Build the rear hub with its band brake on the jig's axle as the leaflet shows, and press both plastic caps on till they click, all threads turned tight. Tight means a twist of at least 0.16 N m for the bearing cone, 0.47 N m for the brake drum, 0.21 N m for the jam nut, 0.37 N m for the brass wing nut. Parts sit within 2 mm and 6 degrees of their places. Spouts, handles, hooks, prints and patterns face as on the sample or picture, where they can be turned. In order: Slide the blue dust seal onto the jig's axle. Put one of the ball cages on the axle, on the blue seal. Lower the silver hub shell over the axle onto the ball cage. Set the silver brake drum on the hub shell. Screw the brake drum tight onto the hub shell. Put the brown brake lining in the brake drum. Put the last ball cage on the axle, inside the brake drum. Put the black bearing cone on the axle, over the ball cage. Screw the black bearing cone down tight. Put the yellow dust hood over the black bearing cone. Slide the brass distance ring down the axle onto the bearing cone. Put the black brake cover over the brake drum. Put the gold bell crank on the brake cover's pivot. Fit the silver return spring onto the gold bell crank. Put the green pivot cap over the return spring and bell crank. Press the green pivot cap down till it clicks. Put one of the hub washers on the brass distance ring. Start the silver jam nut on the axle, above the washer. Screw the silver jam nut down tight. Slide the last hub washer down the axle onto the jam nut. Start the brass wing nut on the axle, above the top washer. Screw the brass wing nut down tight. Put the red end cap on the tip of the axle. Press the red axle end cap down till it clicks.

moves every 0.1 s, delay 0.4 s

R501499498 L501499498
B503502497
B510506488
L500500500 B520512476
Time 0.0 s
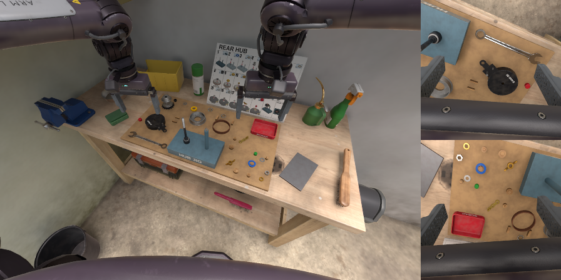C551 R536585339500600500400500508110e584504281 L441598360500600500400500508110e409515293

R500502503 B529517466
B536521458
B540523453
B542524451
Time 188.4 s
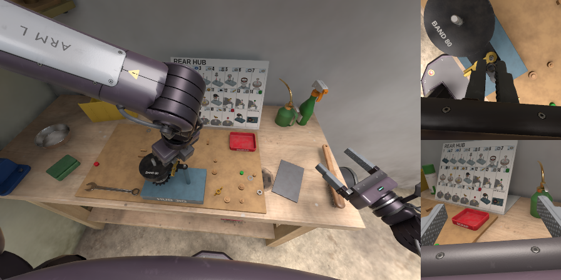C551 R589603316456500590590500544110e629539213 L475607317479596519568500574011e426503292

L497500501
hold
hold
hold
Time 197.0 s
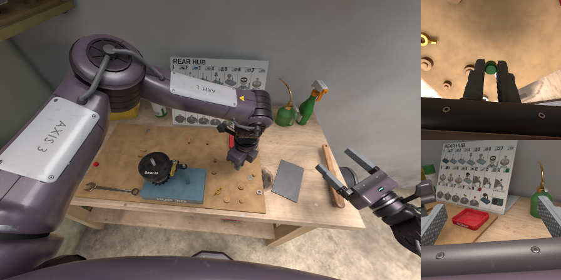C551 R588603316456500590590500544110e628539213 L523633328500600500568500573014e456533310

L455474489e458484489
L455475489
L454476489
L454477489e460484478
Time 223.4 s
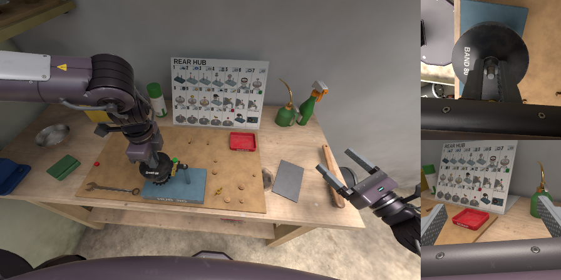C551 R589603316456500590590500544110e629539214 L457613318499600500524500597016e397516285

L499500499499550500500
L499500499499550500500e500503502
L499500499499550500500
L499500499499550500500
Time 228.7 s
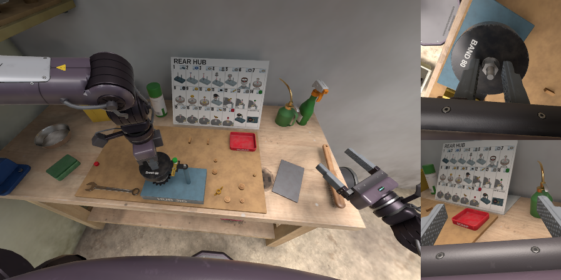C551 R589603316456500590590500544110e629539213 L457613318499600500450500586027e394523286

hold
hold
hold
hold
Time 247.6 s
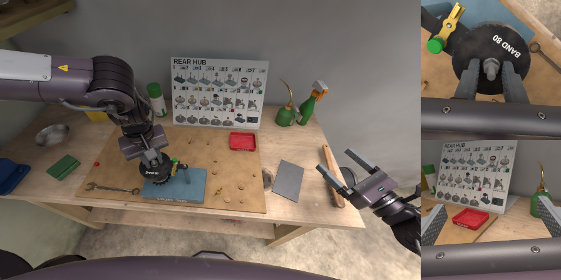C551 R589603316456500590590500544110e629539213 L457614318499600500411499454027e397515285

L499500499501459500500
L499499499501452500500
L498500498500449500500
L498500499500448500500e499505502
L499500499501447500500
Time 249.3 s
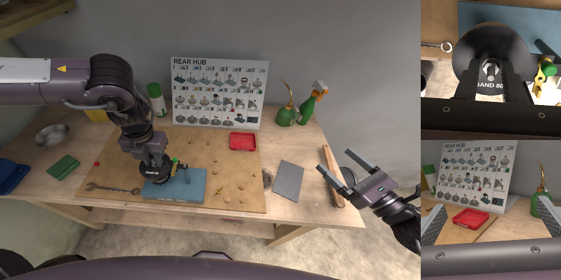C551 R589603316456500590590500544110e629539213 L457614318500600500599500510027e394524286

L500499499501448500500e502498501
L499500499501447500500
L499500499500447500500
L499500499500448500500e503496500
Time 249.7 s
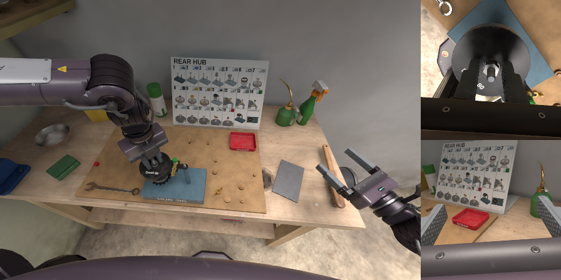C551 R589603316456500590590500544110e629539213 L457614318499600499562501578027e394524287

L499499499500448500500e504492499
L499499498500448500500
L499500498501449500500
L498500499501458500500e500503501
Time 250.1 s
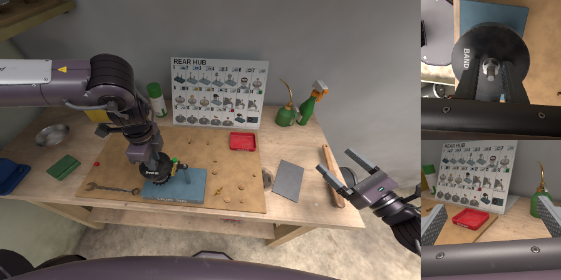C551 R589603316456500590590500544110e629539213 L457614318499600500487500599027e394524287

L499500499500470500473
L499499499500484500500
hold
L499500499500499500500
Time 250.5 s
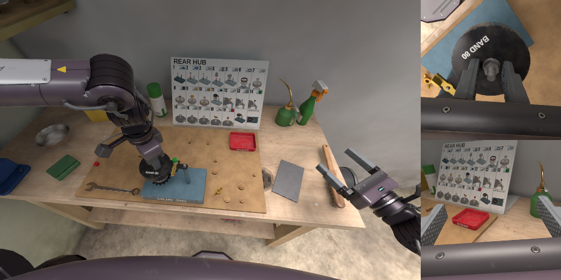C551 R589603316456500590590500544110e629539213 L457614318499600500424499565027e393524287

hold
hold
hold
hold
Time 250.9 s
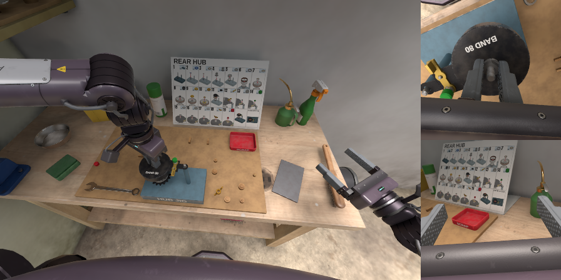C551 R589603316456500590590500544110e629539213 L457614318499600500416499554016e393525287

L499500499500514500500
L499500499500529500500
L499500499500540500500e503495500
L499500499499547500500
L499500499499550500500
L499500499499551500500e503494500
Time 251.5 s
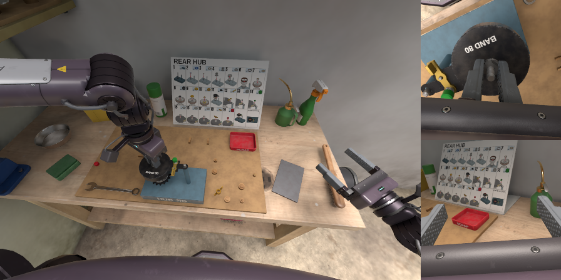C551 R589603316456500590590500544110e629539213 L457614318499600500424499565016e394525287

L499500499499550500500
L499500499499550500500
L499500499499551500500e504494500
L499500499499551500500
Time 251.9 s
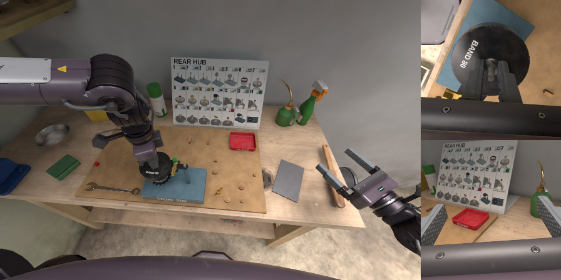C551 R589603316456500590590500544110e629539213 L457614318499600500485500599016e394522286

L499500499499550500500
L499500499499550500500e505493500
L499500498499551501500
L499500498499551501500
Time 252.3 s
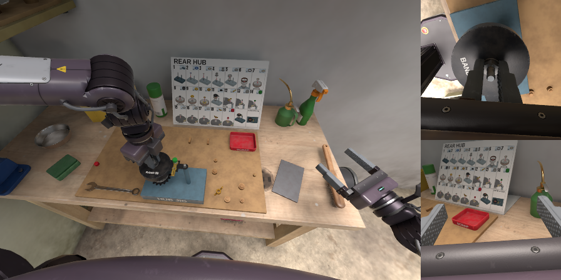C551 R589603316456500590590500544110e629539213 L457614318499600501558500582016e395520286

L499500498499550501500e504493500
L499500498499550500500e503498501
L499500498499550500500e501503503
L499500498499551501500
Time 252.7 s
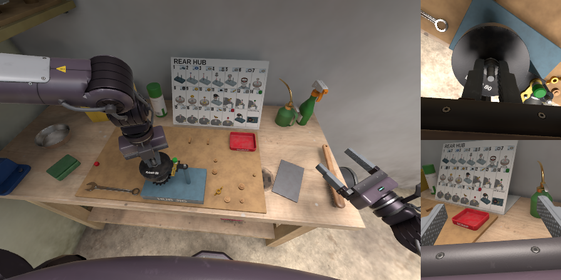C551 R589603316456500590590500544110e629539213 L457614318500600501598500519016e396518285

L499500499499551501500
L499500499499550500500
L498500499499550500500e500504502
L498500499499550500500
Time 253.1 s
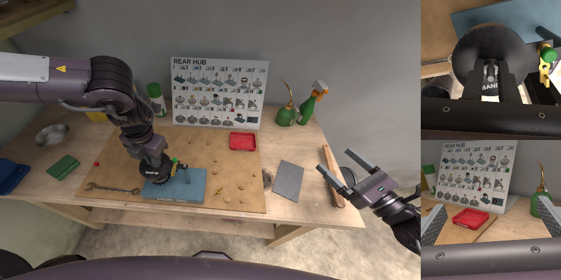C551 R589603316456500590590500544110e629539213 L457614318500600500584500446016e396517285

L498500499499546500500
L498500499499541500500
L498500499499534500500
L498500499499528500500
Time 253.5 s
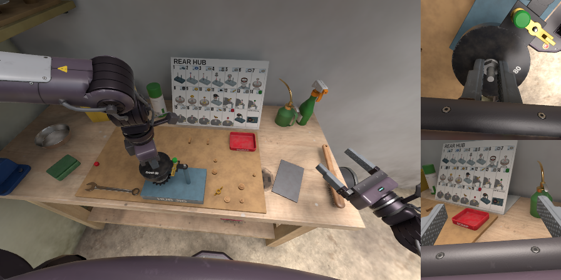C551 R589603316456500590590500544110e628539213 L457614318499600500523500403016e396518285

L498500499499523500500e500504503
L498500499499519500500
L498500499499515500500
L498500499500512501500
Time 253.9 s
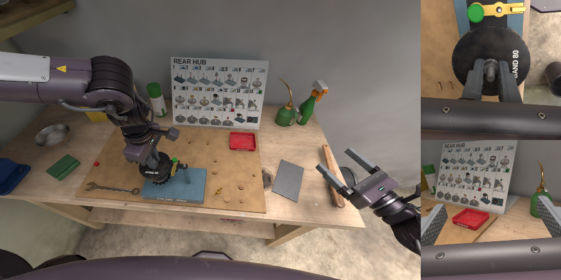C551 R589603316456500590590500544110e628539213 L457614318500600500467500406016e396517285

L498500499500507501500
hold
hold
L498500499500501500511
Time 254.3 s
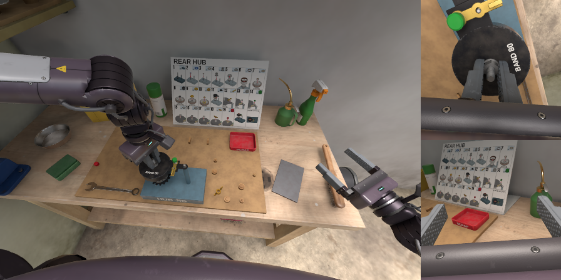C551 R589603316456500590590500544110e628539213 L457614318500600500444500417016e396518285

hold
hold
hold
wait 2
L500499499
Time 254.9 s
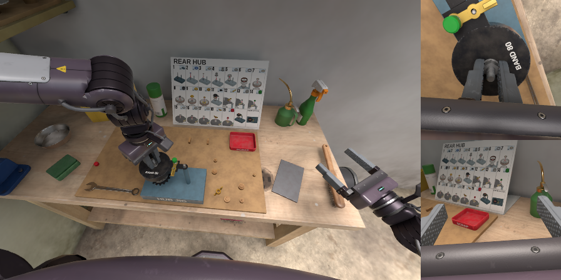C551 R589603316456500590590500544110e628539213 L457614318500600500441500419016e396518285

hold
hold
hold
L499494499
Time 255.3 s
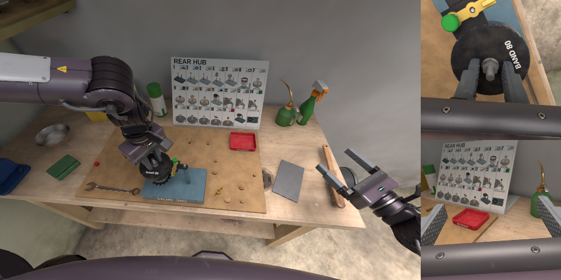C551 R589603316456500590590500544110e629539213 L457614318499600500441500419027e396518285

L499487499500500500508
L498479501
L496475506499499500500
L489485520499494498500
